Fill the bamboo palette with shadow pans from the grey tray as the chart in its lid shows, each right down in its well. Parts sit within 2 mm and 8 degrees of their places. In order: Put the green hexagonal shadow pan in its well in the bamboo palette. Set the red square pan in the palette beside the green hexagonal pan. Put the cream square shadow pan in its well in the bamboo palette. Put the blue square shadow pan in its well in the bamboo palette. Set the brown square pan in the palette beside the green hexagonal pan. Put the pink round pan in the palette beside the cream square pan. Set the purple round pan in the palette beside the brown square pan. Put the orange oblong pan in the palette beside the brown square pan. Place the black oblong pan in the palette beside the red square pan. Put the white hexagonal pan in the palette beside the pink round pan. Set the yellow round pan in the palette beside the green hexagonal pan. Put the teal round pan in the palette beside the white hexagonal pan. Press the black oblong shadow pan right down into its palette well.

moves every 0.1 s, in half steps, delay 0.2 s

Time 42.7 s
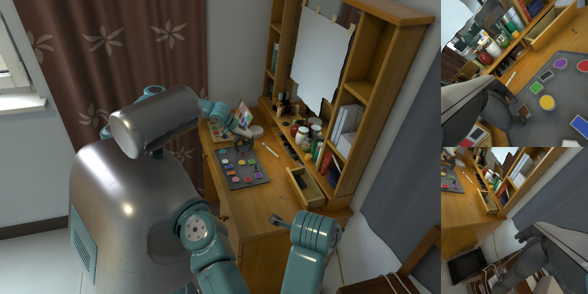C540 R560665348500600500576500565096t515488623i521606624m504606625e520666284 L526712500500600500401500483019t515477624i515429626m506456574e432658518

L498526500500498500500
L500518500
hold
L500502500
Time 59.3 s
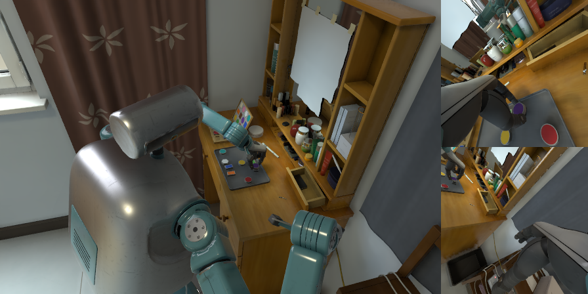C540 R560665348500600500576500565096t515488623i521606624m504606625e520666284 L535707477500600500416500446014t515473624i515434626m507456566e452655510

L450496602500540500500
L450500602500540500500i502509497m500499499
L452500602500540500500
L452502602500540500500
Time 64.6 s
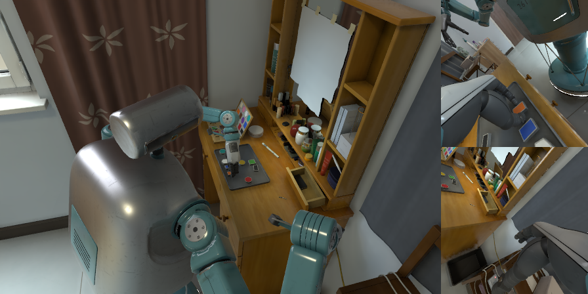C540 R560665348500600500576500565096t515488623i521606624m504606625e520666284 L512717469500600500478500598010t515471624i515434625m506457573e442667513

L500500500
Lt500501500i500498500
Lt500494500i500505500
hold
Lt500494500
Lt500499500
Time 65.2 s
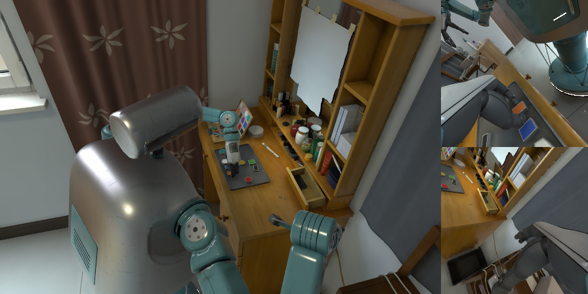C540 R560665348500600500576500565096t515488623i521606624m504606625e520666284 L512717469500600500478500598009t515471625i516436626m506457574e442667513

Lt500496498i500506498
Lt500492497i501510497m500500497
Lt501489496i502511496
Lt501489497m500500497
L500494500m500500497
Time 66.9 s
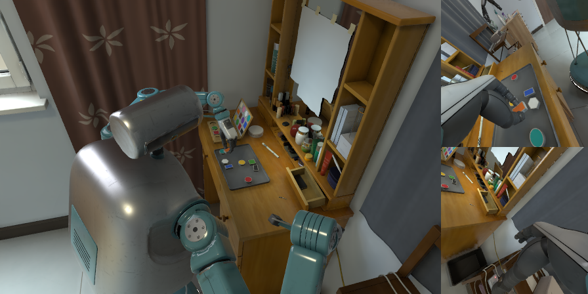C540 R560665348500600500576500565096t515488623i521606624m504606625e520666284 L508706498500600500433500575006t515468624i516439625m507456563e422661520

L490500578502462500500
L490500578502464500500
L490500578500464500500
L490500578500462500500
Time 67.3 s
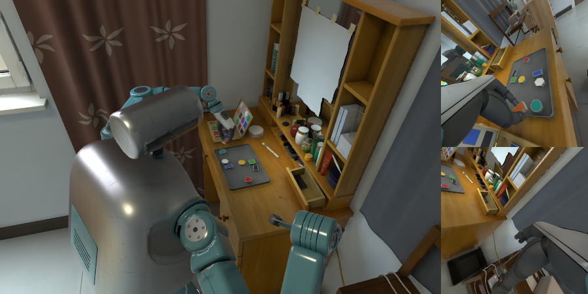C540 R560665348500600500576500565096t515488623i521606624m504606625e520666284 L506706514500600500415500553006t515468624i516439625m507455563e416660520

L490500578500462500500
L490502578502462500500e488490500
L490504578502464500500
L490504578502464500500
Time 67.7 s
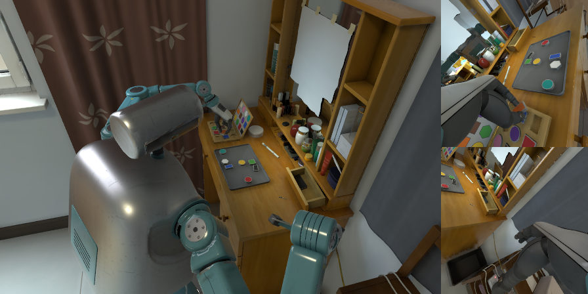C540 R560665348500600500576500565096t515488623i521606624m504606625e520666284 L504706531500600499404500528006t515468624i516439625m507455563e413659520

L490508578500462500500
L489512576500462500500
L489516574500462502500
L493520563502468502500
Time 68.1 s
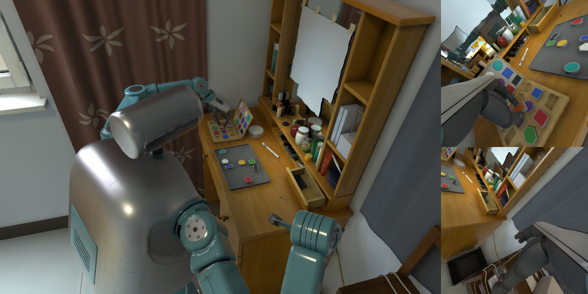C540 R560665348500600500576500565096t515488623i521606624m504606625e520666284 L502707548500600499400500501006t515468624i516439625m507455563e413659520

L495524546502476500500
L497520527502484500500
L498510511
hold
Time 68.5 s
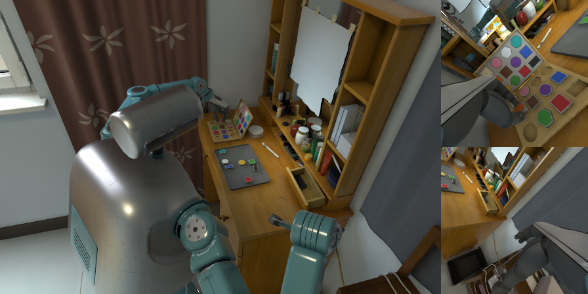C540 R560665348500600500576500565096t515488623i521606624m504606625e520666284 L500712560500600500402500480006t515468624i516439625m507455563e415661520

hold
hold
L500504500t501495499i500505499
L502508500t501500500i500501500
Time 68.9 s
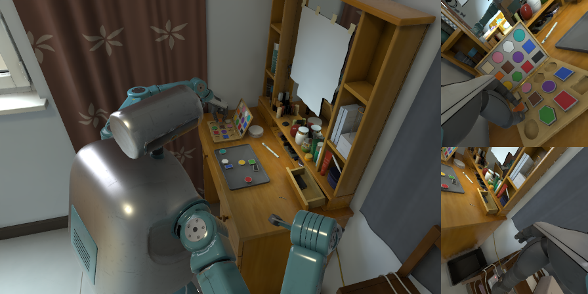C540 R560665348500600500576500565096t515488623i521606624m504606625e520666284 L500713560500600500402500478006t515468624i516439625m507455563e415661520

Lt500501500i500499500
Lt499502500i500499500
Lt499502500i500498500
L500498498t500502500i500497500
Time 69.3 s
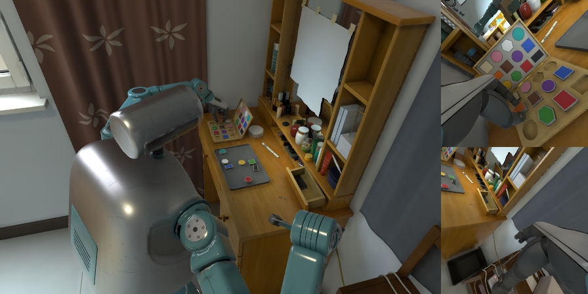C540 R560665348500600500576500565096t515488623i521606624m504606625e520666284 L500714560500600501402500478009t515470624i515437625m507455563e415661520

L501486496t500502500m500500501
L502472489i500498500m500501505
L510466461500502500500m500502507e488478502
L520470430498504500500t500501500m500502505e486476501
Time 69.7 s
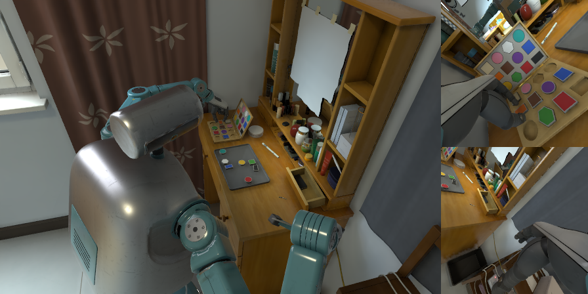C540 R560665348500600500576500565096t515488623i521606624m504606625e520666284 L500711559500600501402500478012t515472624i515435625m507456564e414660520

L527480406498506500500i499499500m500500505
L528488398500508500500m500499504
L529496396500508500500
L534498397500508500500m499500502
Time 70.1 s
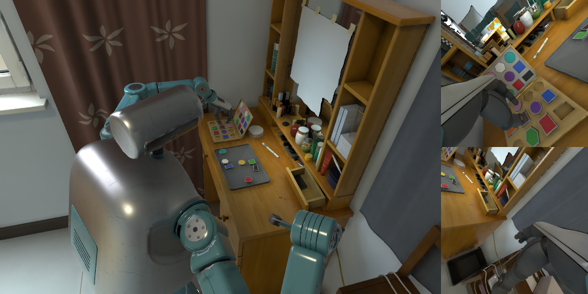C540 R560665348500600500576500565096t515488623i521606624m504606625e520666284 L505706541500600500402500482013t515473624i515433625m507457571e412657520

L538500396498508500500m499500502e522492499
L540500398498508500500
L545500401500508500500
L549502404500508500500
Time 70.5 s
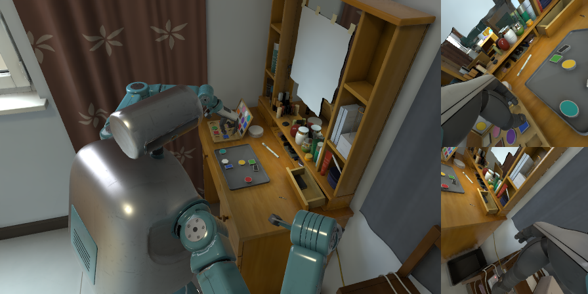C540 R560665348500600500576500565096t515488623i521606624m504606625e520666284 L513706519500600500401500488013t515473624i515433625m506457574e417655520

L554500405498508498500e563496491
L558500408498508498500e571494487
L561502410500508500500
L561508412500508500500
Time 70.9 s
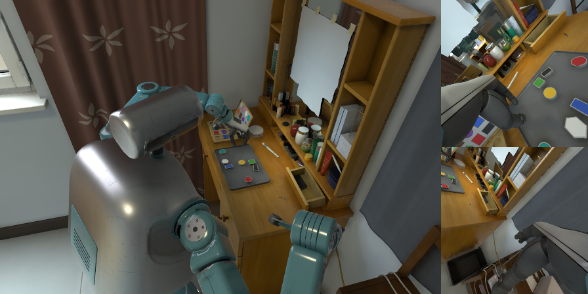C540 R560665348500600500576500565096t515488623i521606624m504606625e520666284 L524706499500600500400500494013t515473624i515433625m506457574e430655518

L558514414500506500500
L549520422500506500500
L535524444e546508478
L520524467500504498500
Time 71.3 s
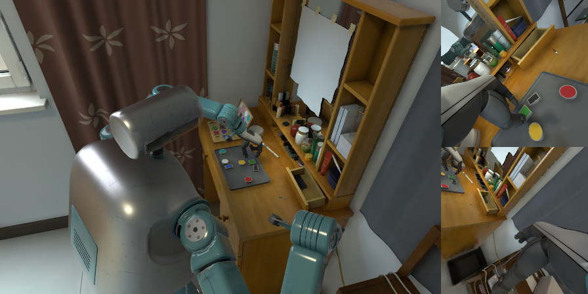C540 R560665348500600500576500565096t515488623i521606624m504606625e520666284 L536709481499600500400499499013t515473624i515433625m506457574e446657513

L509512486
hold
L500500500
hold
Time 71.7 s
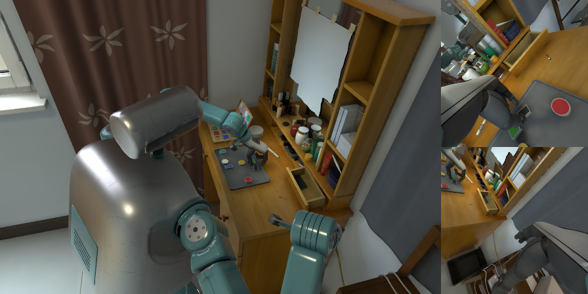C540 R560665348500600500576500565096t515488623i521606624m504606625e521666284 L539712477500600500400500500013t515473624i515433625m506457574e450658511

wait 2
L496512501
L494524501500498500500
L496526501
L498518500
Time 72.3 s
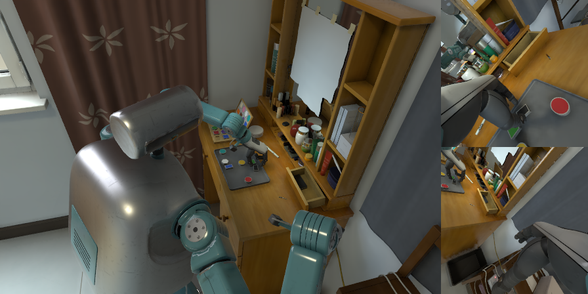C540 R560665348500600500576500565096t515488623i521606624m504606625e520666284 L538714477500600500400500500013t515473624i515433625m506457574e449659511

L500508500
hold
hold
Lt501495500i501506500
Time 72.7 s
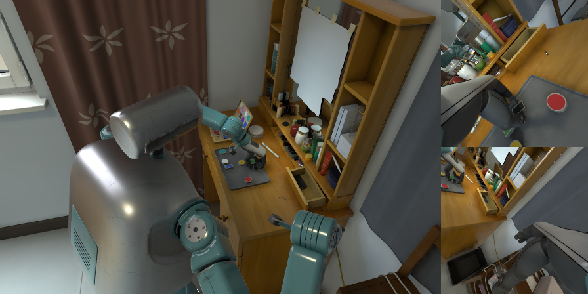C540 R560665348500600500576500565096t515488623i521606624m504606625e520666284 L538717477500600500400500499013t515473624i515433625m506457574e449661511

hold
Lt500495500i500506500
Lt500496500i500506500
Lt500498499i500504499
Lt500494498i501507497m500500498
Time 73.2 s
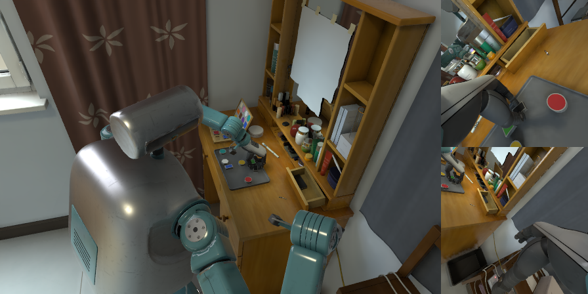C540 R560665348500600500576500565096t515488623i521606624m504606625e520666284 L538716477500600500400500499007t515469625i515438626m506457574e449661511

Lt501490497i502510496m500500497
hold
L500494500t501489497m500500497
L500482500m500500497
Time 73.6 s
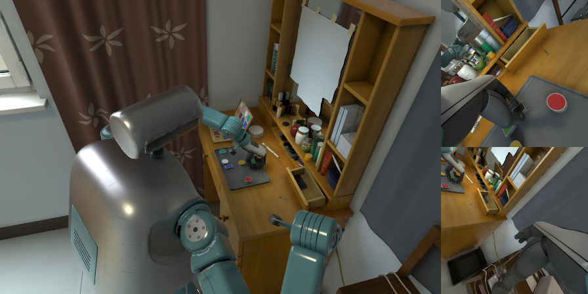C540 R560665348500600500576500565096t515488623i521606624m504606625e520666284 L538717477500600500400500499006t515469624i516440625m506456572e449661511

L490466512500498500500m500500497
L472456534500494500500
L455458556500492500500m500500497e444472526
L441470571500492500500e427478530
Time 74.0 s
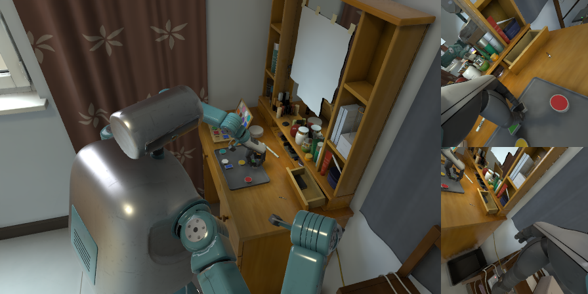C540 R560665348500600500576500565096t515488623i521606624m504606625e520666284 L535710480500600500400500497006t515469624i516440625m506456568e446658513

L435484579500492502500e420490527
L434494583500490502500m500500497e417496523
L434498583500490500500e418498517
L434500583500490500500
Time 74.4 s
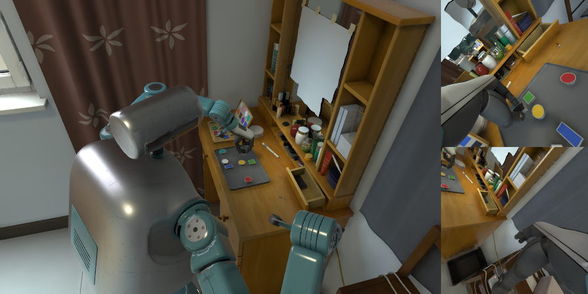C540 R560665348500600500576500565096t515488623i521606624m504606625e520666284 L522706496500600500400500491006t515469624i516439625m506456566e429655519

L434504583500490500500m500499498
L434508583500490502500
L435512581500490502500
L438518576500490500500
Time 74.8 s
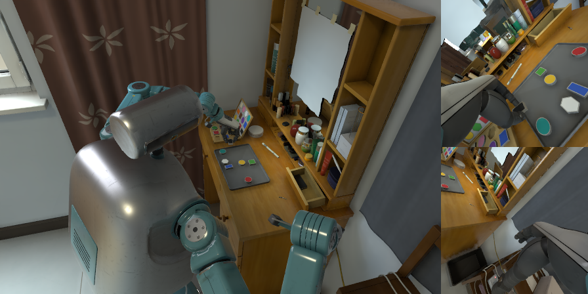C540 R560665348500600500576500565096t515488623i521606624m504606625e520666284 L508707514500600500401500484006t515469624i516439625m506455563e412656520

L451524561500492500500e454504495
L470524541
L484518522500498502500
L493510508
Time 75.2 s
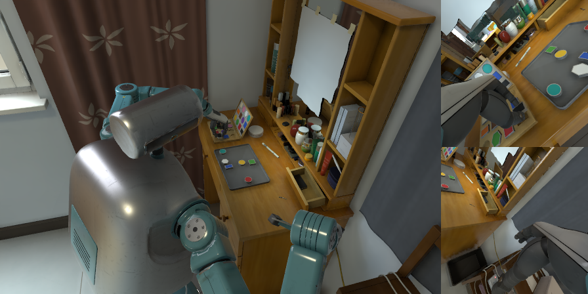C540 R560665348500600500576500565096t515488623i521606624m504606625e520666284 L498711527500600500402500478006t515469624i516439625m506455562e402657520

hold
hold
L500506500500498500500t501492498i500507498
L500510500t500497499i500502499
L500508500500498500500t500501500i500499500
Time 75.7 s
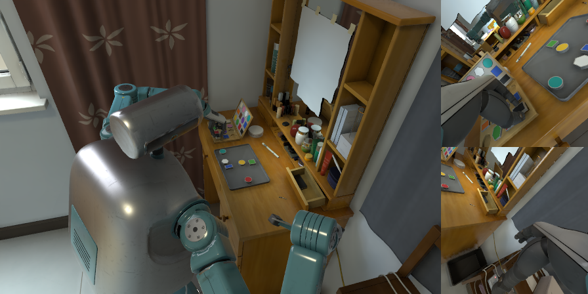C540 R560665348500600500576500565096t515488623i521606624m504606625e520666284 L497712528500600500402500478006t515469624i516439625m506455562e402657520

Lt500502500
Lt500502500i500499500
L502498498t500502500i500498500
L502486498t500505500i500494500m500500502
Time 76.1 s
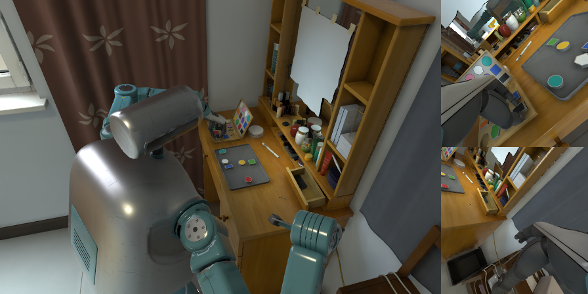C540 R560665348500600500576500565096t515488623i521606624m504606625e520666284 L497714528500600500403500477009t515470624i516438625m506455562e402658520

L503474493500498500500t500506500i500492500
L506466468500490500500m500501507
L513466436500480500500m500500506
L519476414500474500500m500500506
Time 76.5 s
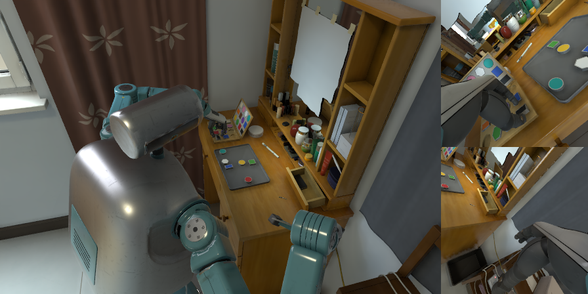C540 R560665348500600500576500565096t515488623i521606624m504606625e520666284 L497710527500600500403500475017t515476624i516431625m506455564e402656520

L521490404500472500500m500500502e544492505
L520500400500470500500m500500502e560494504
L520506402500470500500m500500502e574498501
L519516406500472498500e585506495
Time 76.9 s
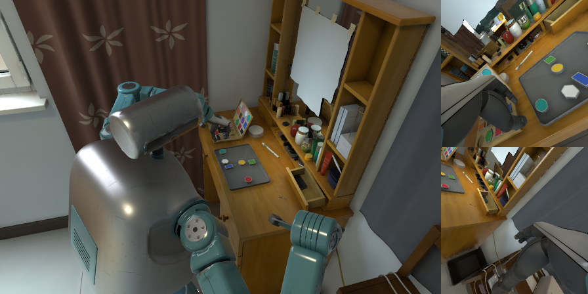C540 R560665348500600500576500565096t515488623i521606624m504606625e520666284 L501706508500600500409500458020t515477624i516429625m506456571e411655520

L517524417498474500500m500500502
L512524440498480500500m500500502
L509522463500488500500
L503514485500494500500
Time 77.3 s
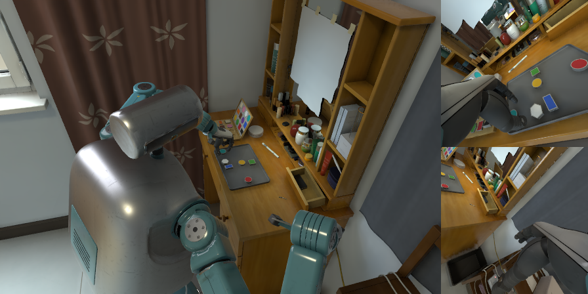C540 R560665348500600500576500565096t515488623i521606624m504606625e520666284 L505710490500600500419500441020t515477624i516429625m506456573e427657519

L501504496
L500500500
hold
hold
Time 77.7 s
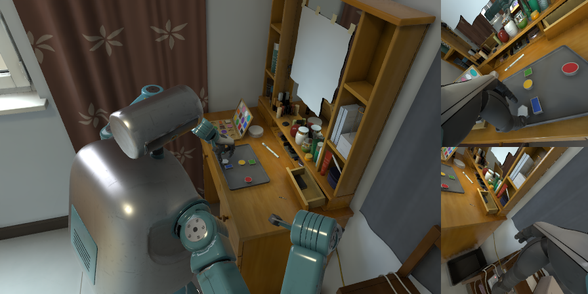C540 R560665348500600500576500565096t515488623i521606624m504606625e520666284 L506712487500600500422500438020t515477624i516429625m506456574e430658518

L506502507500498500500
L511506512
L510510508
L505512503
L502510500
